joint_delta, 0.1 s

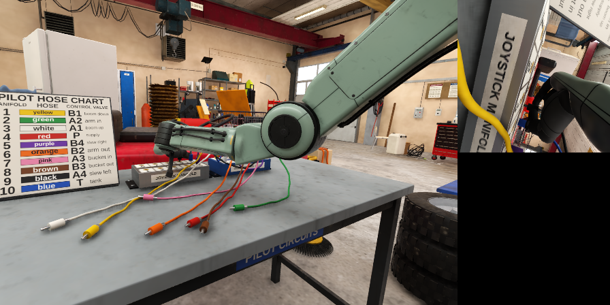R joints -12 38 51 -69 -44 1, 878 -26 931, 33 -87 -37, 94 33 6, 1, tips 23 41 128, 24 68 131, 8 55 75, -14 52 67. Torso joints 650. Camera 133 435 1100, 71 -68 -18, -69 -73 4

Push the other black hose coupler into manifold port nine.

R501502488492504512499t504521488i504480487m500500500r500500499
